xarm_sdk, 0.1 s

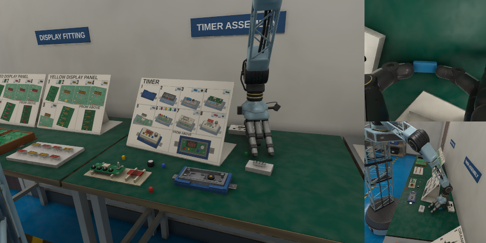R 769 200 791, 1 0 -100, -47 -88 0, 36, tips 0 -32 158, 30 118 163, 0 28 160, -30 123 159. Base. Camera 86 -453 1216, 46 82 -34, 86 -50 -5
arm.set_servo_cartesian([768.8, 200.0, 791.0, -180.0, -0.4, -28.3])
arm.set_gripper_position(201)
arm.move_thumb(0.0, -31.5, 157.7)
arm.move_index(30.3, 118.3, 162.5)
arm.move_middle(0.0, 27.8, 159.6)
arm.move_ring(-30.3, 122.9, 158.7)
base.move(0.0, 0.0, 0.0)

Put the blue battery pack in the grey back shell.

arm.set_servo_cartesian([769.0, 200.3, 790.7, -180.0, -0.4, -28.4])
arm.set_gripper_position(118)
arm.move_thumb(0.0, -29.4, 156.9)
arm.move_index(30.3, 119.3, 161.5)
arm.move_middle(0.0, 25.8, 158.5)
arm.move_ring(-30.3, 116.5, 163.7)
